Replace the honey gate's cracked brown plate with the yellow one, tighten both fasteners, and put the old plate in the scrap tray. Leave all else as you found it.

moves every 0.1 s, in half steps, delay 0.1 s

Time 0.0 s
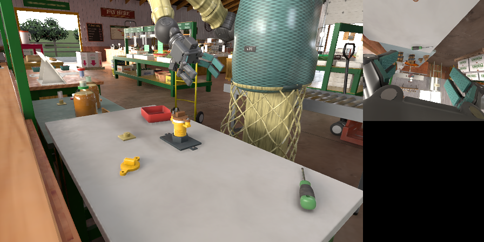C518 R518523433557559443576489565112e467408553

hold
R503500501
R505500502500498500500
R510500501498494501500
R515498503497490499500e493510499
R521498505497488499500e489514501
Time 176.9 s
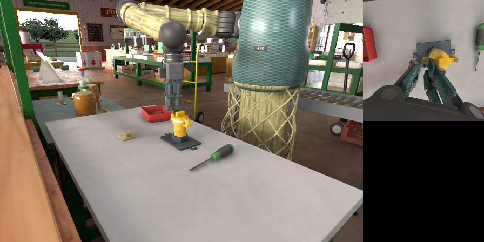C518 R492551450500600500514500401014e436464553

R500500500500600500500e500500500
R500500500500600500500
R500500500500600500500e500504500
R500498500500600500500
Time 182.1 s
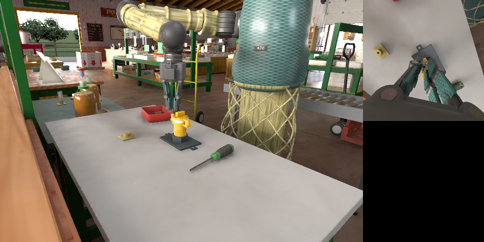C518 R492551450500600500598500481014e436466553

R502500499500570500500e500502500
R502498499500596500500e500506500
R500500500500604500500
R500500500500604500500e500498500
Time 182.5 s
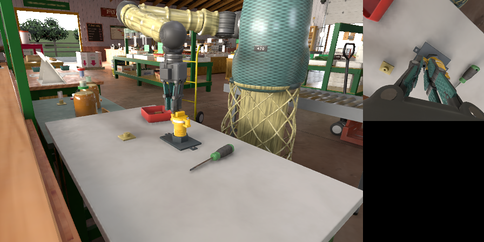C518 R492551450500600500575500434014e436466553

R501500502500602500500e500502500
R501500502500602500500e500502500
R500500500500604500500e501504497
R500500500500602500500
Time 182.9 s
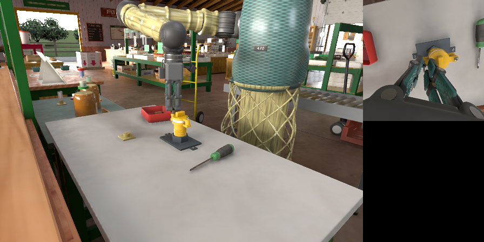C518 R492551450500600500508500400014e436466553

R500500500500602500500e500502500
R502500499500602500500
R502500499500604500500e501502497
R500498500500604500500
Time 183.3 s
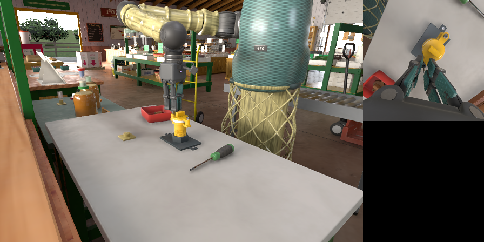C518 R492551450500600500437500423014e436466553

R500498500499604498500e499502503
R500498500500604500500e500506500
R500500500500602500500
R500500500500600500500e500500500
